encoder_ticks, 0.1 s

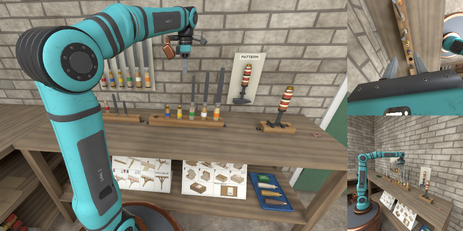R joints 49 -1 86 0 95 -115, 442 -438 319, 0 0 -100, -92 40 0, 42. Camera -296 -140 507, 83 -26 -49, -31 -95 -1
2605,2037,3029,2046,3124,736,42

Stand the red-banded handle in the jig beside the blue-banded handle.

2519,2013,3073,2046,3104,821,42
